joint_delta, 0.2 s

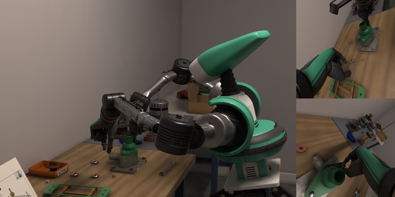R joints 131 16 -112 103 -88 101 -38, 487 -53 90, -1 1 -100, 45 -89 -2, 3, tips 14 32 125, 17 57 125, 7 45 63, -10 43 56, -22 42 51. L joints 130 76 -105 119 102 -59 -2, 492 217 137, 1 0 -100, -71 70 0, 15, tips 15 -26 124, 15 -68 126, 6 -44 74, -10 -40 66, -21 -39 59. Torso joints 164. Base. Camera -102 1554 575, 31 -94 -17, -95 -31 1

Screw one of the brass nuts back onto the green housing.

R520516485533479459447501t501500500i500501500m500500500r500500500l501500501 L500499500500499501501499t500500500i500501499m500500500r500500500l500500501 B500500500
